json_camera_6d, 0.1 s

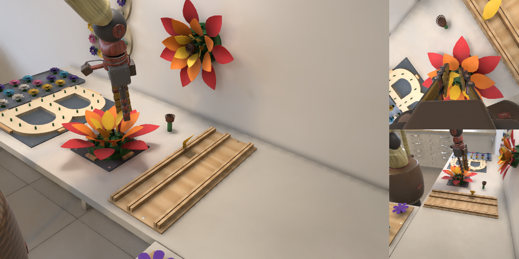R -207 -55 1111, 1 73 69, 34 64 -69, 26. Base. Camera 647, 6 -86 -51
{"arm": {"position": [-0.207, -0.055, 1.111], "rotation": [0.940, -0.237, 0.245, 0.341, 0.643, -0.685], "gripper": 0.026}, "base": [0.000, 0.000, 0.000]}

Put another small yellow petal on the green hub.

{"arm": {"position": [-0.207, -0.049, 1.115], "rotation": [0.941, -0.241, 0.239, 0.339, 0.641, -0.688], "gripper": 0.025}, "base": [0.000, 0.000, 0.000]}
